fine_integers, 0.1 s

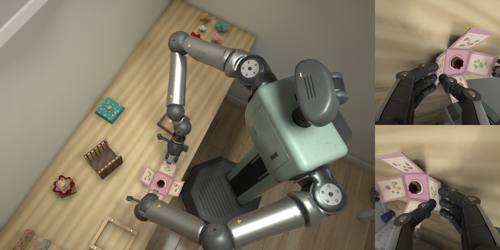R 377 -172 78, 25 26 -93, -64 -68 -36, 4, tips 0 -11 145, 23 11 146, 0 11 146, -23 10 146. L 520 -25 83, -25 -26 -93, -64 -68 36, 2, tips 0 11 145, 23 -7 145, 0 -8 146, -23 -8 145. Base. Camera 628 201 1494, -25 -33 -91, -92 37 12
37696,-17202,7833,-25918,10372,-1987,414,0,-1113,14451,2303,1056,14631,0,1071,14648,-2303,987,14623,52007,-2499,8310,25989,-10284,-1944,163,0,1142,14496,2303,-734,14533,0,-790,14551,-2303,-820,14544,0,0,0

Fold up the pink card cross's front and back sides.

37596,-17394,6564,-25758,10340,-2033,0,0,-1143,14460,2303,396,14423,0,509,14447,-2303,442,14498,52298,-2143,6838,25841,-10228,-1997,0,0,1126,14497,2303,-884,14667,0,-586,14519,-2303,-513,14517,10,-8,3
